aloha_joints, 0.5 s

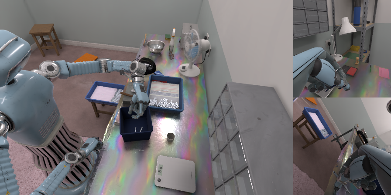R joints 68 62 -107 128 -11 -18 45, 339 -9 10, 34 1 -94, -3 100 0, 3, tips 17 69 127, 16 108 127, 7 69 82, -9 63 72, -21 60 63. L joints 57 56 -25 88 112 -69 0, 549 81 304, -45 -42 -79, -66 75 -2, 0, tips 18 -73 128, 17 -105 128, 6 -69 81, -9 -63 72, -20 -61 62. Torso joints 346. Camera 685 -384 953, -10 67 -74, 99 17 3
[1.002, 0.984, -0.443, 1.540, 1.959, -1.213, 0.005, 0.00, 0.018, -0.073, 0.128, 0.017, -0.105, 0.128, 0.006, -0.069, 0.081, -0.009, -0.063, 0.072, -0.020, -0.061, 0.062, 1.190, 1.077, -1.867, 2.235, -0.183, -0.315, 0.778, 0.02, 0.017, 0.069, 0.127, 0.016, 0.108, 0.127, 0.007, 0.069, 0.082, -0.009, 0.063, 0.072, -0.021, 0.060, 0.063, 0.346]

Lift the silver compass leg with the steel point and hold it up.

[1.002, 0.984, -0.444, 1.540, 1.959, -1.213, 0.005, 0.00, 0.017, -0.075, 0.127, 0.017, -0.103, 0.127, 0.007, -0.069, 0.082, -0.009, -0.063, 0.070, -0.020, -0.061, 0.062, 1.190, 1.077, -1.867, 2.234, -0.183, -0.315, 0.778, 0.00, 0.016, 0.074, 0.126, 0.017, 0.100, 0.127, 0.007, 0.069, 0.081, -0.009, 0.063, 0.072, -0.020, 0.060, 0.063, 0.345]
